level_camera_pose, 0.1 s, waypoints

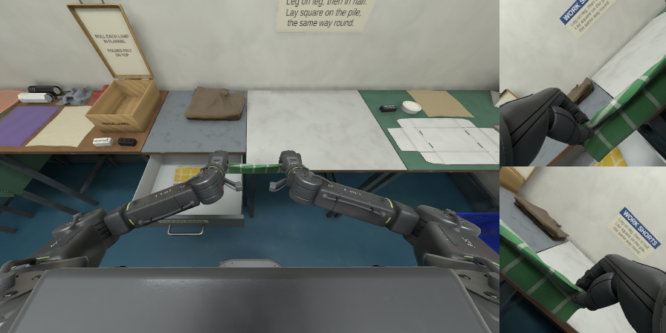R 121 512 356, -3 91 41, -5 -41 91, 1, tips 13 29 106, 19 42 106, 3 43 106, -10 39 103, -23 40 92. L -90 512 356, 2 92 40, -5 40 -91, 1, tips 12 -28 105, 16 -42 105, 3 -42 106, -11 -38 102, -23 -40 92. Base. Head 0 56. Camera 1388, 0 83 56, 100 0 0
R530628339497591541495459591001t500500500i500500500m500500500r500500500l500500500 L478628339502592540495540409001t500500500i500500500m500500500r500500500l500500500 B500500500 E500500

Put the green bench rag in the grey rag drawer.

R530628339497591541495458591000t501521492i497489495m501494497l500501500 L477628339501591541495541409000t502480493i500510496m500505498r500501500 B496562500 E499500
